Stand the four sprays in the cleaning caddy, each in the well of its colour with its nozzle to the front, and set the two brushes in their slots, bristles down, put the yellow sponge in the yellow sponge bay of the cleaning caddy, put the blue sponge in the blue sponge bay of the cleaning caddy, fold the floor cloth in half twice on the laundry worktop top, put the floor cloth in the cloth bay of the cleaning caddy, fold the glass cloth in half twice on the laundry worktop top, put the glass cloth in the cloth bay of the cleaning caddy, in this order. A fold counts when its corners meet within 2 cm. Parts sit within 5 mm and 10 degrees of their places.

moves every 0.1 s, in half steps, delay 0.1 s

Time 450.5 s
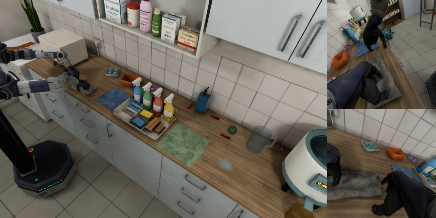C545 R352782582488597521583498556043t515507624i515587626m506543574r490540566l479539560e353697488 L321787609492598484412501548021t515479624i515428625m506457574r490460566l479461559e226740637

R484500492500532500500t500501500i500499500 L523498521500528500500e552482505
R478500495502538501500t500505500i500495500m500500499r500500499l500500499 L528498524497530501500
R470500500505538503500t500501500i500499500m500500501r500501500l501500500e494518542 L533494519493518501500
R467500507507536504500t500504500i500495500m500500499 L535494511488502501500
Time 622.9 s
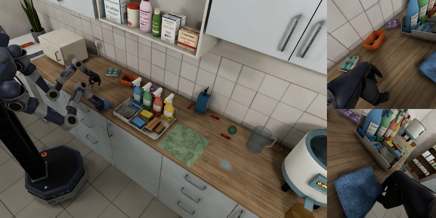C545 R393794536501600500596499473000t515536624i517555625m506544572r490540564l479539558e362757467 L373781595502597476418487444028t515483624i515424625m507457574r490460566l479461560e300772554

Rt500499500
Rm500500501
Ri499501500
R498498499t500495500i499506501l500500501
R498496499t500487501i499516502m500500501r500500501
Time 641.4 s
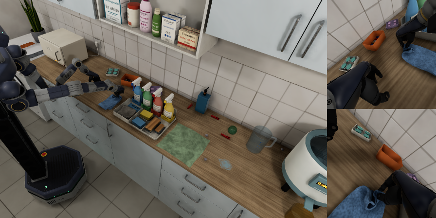C545 R422793579502600505541495591000t513538625i516553626m507545563r490543556l478542551e374709493 L372781595502597476418487444028t515483624i515424625m507457574r490460566l479461560e301772554

Rt503508497i501494498m500499503r500499502l500499501
R500502500t502488500i499514501m500499506r500499504l501499503
R500498500t502477499i498525500m500498508r500496507l501497506
R498490499t502472499i499528498m500499508r500498508l501498507
R495478497t501473498i499519498m500498504
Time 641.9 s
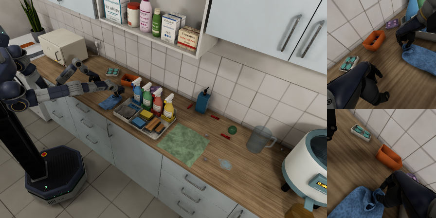C545 R423792579502600505541495591007t514532625i516564627m507544568r490541560l479540554e374709493 L373781595502597476418487444028t515483624i515424625m507457574r490460566l479461560e301772554

R494462495t501480498i500508499m500501504
R491452491t501488498l500500501
R489448487t500501500
R488450485t499507501
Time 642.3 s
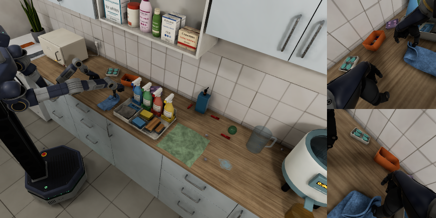C545 R422786578502600505541495591044t516503623i515583625m507543574r490540566l479539559e375702491 L373781595502597476418487444028t515483624i515424625m507457574r490460566l479461560e301772554

R490468488
Rt500505501
hold
hold
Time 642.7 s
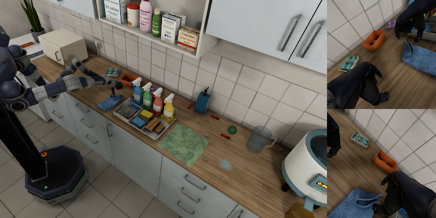C545 R420779576502600505541495591038t515510624i515583625m507544575r490540566l479539559e376695488 L372781595502597476418487444028t515483624i515424625m507457574r490460566l479461560e300772554

hold
hold
hold
hold
hold
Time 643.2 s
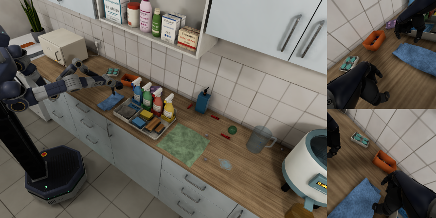C545 R420779576502600505541495591037t515511624i515583625m507544575r490540566l479539559e376695488 L373781595502597476418487444028t515483624i515424625m507457574r490460566l479461560e301772554

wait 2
R496500500503498499500
R490500506509496500500
R482500513515496501500
R477500517522496500500e511520483
R475496521528496499500e511520479
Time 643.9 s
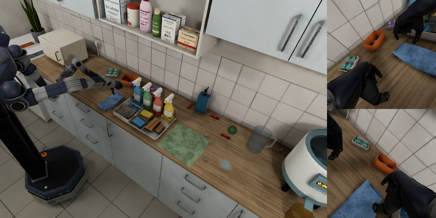C545 R419779578502599511539489591037t515511624i515583625m507544575r490540566l479539559e377696486 L373781595502597476418487444028t515483624i515424625m507457574r490460566l479461560e300772554

R479488523533500497500e515532467
R483480520536504496500e516538461
R491472513535512493500
R501466503533520493500
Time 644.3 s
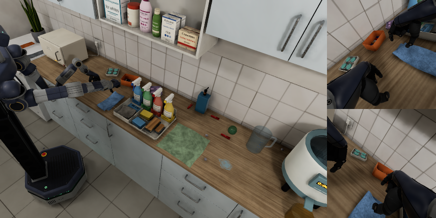C545 R414777584504594534538467586037t515511624i515583625m507544575r490540566l479539559e380701479 L373781595502597476418487444028t515483624i515424625m507457574r490460566l479461560e300772554

R511462488529528492500e512550443
R520464470520536492500e508552441
R525472452509540496500e504550445
R522478437500540500500e499546441
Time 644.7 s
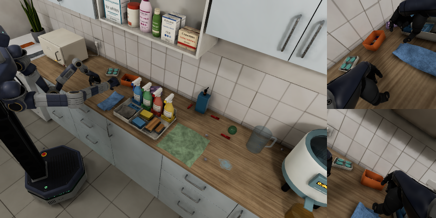C545 R418769582518585550552448568037t515511624i515583625m507544575r490540566l479539559e382710467 L372781595501597476418487444028t515483624i515424625m507457574r490460566l479461560e301773554

R511488422488536505500e496546444
R498498413479530509500e492544446
R484500410474522516500e489538447
R469502412470514518500e487538452
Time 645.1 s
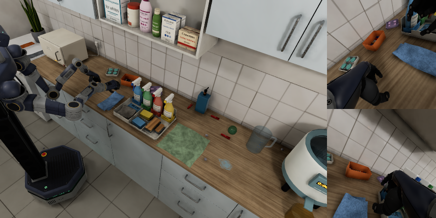C545 R421766566528588538571455554037t515511624i515583625m507544575r490540566l479539559e381720454 L373781595502597476418487444028t515483624i515424625m507457574r490460566l479461560e300772554

R458502417469504520500e486536459
R450500422471496521500e484532462
R447496429474492520500e485526468
R448492439476488519500e486522475
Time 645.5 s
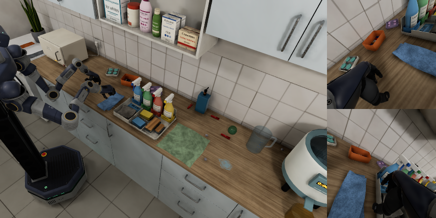C545 R412767546515597516578478558037t515511624i515583625m507544575r490540566l479539559e377728443 L373781595501597476418487444028t515483624i515424625m507457574r490460566l479461560e300772554

R453492451480486517500e488520480
R461492462485486510500e490514485
R472494472489488508500e494510490
R483494484e497504496
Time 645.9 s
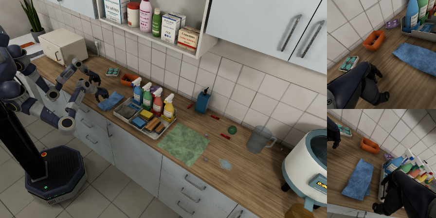C545 R402765534503600504574495567037t515511624i515583625m507544575r490540566l479539559e374733438 L373781595501597476418487444028t515483624i515424625m507457574r490460566l479461560e300772554

R492496494497498501500
hold
R497500501
hold
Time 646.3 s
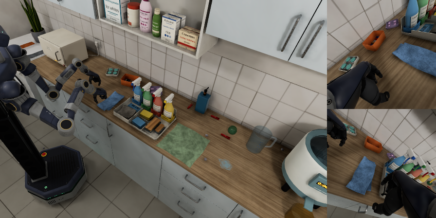C545 R400765532501600501572499569037t515511624i515583625m507544575r490540566l479539559e374734437 L373781595501597476418487444028t515483624i515424625m507457574r490460566l479461560e300772554

hold
hold
R495504506503508504500 L510500494499504502500
R493512514504518509500 L524500488497510501500
R491520522507528513500 L542500484495520502500
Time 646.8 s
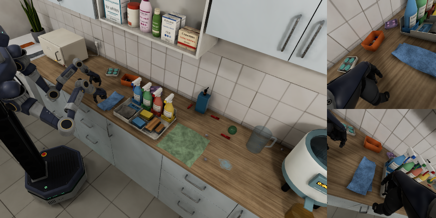C545 R399765533499600502575500566037t515511624i515583625m507544575r490540566l479539559e374734438 L374781594500597475417486446028t515483624i515424625m507457574r490460566l479461560e301772554

R485526528508536515500 L557502478492526503500
R484530530510540516500 L566502473492528503500
R483530532511540517500 L570500469492530503500
R482528529511540517500e496522538 L573500468492532503500
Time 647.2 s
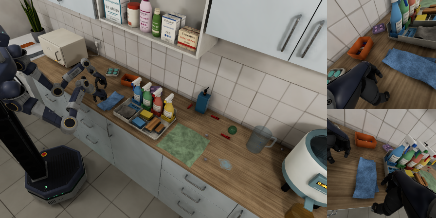C545 R396772540488599510590506543037t515511624i515583625m507544575r490540566l479539559e373739445 L387782589492595470408481465028t515483624i515424625m507457574r490460566l479461560e310766557

R482528529510540516500e496518538 L573500468491532500500
R484530530510542516500e490522540 L573502468490532502500
R482532531510540516500e489524539 L571504472492530503500
R483536527510534516500 L555512477495524502500
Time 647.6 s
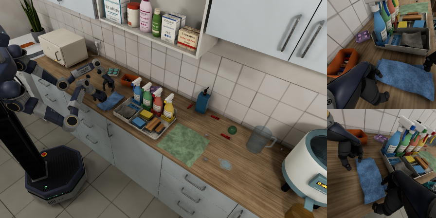C545 R393778547481595523598516515037t515511624i515583625m507544575r490540566l479539559e372744453 L404782582481592467403477490028t515483624i515424625m507457574r490460566l479461560e322754561

R487540520507528513500 L536524483496516498500
R492542511503518506500 L517532489497508496500
R494538503 L505534496
R496530498 L498528499
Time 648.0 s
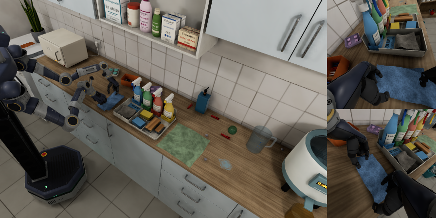C545 R391787551478593531597524498037t515511624i515583625m507544575r490540566l479539559e368750459 L411788579478591466403477501028t515483624i515424625m507457574r490460566l479461560e328746565

R498522499 L496520500
R498518499 L498516499
R498516499 L497514501
R502508496502496501500 L492508503500494500500
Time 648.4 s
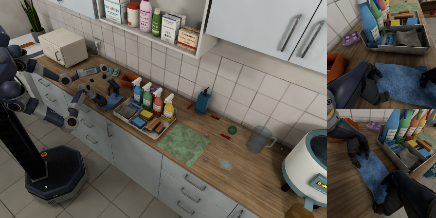C545 R391792551478593531597523498037t515511624i515582625m507544575r490540566l479539559e366753458 L411793579478592466403477501027t515483624i515424625m507457574r490460566l479461560e327747565

R505502496502490501500e506492489 L484502505500490500500
R507502495500486500500 L476502508502488501500
R510502494500484500500 L473502508501484503500
R510500494500482500500 L470502509499482502500
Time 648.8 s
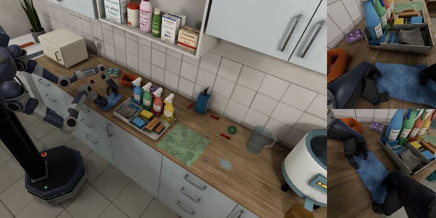C545 R392793550476592530597523506035t515511624i515580625m507544575r490540566l479539559e367752456 L408793580481592465403478493027t515483624i515424625m507457574r490460566l479461560e324751564

R511500492500480500500i499504500 L467502507499480502500
R513502493500480500500i499505500 L463502506499480502500
R513500493500478500500 L460502504500478500500i499500500
R513500493499476502500i499506500 L457502500500476500500
